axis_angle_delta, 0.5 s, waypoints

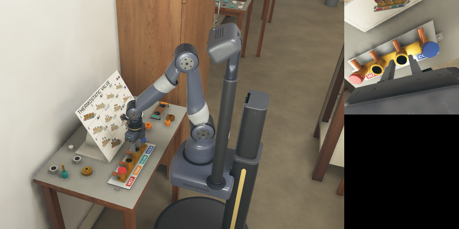R 349 110 73, 0 0 -100, -13 -99 0, 38. Base. Camera -205 1280 1218, 25 -77 -59, -95 -32 3

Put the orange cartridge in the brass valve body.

position: -1.1 -6.0 2.8; rotation: 0.00 0.00 -1.00 11.8
base: 0.0 0.0 0.0
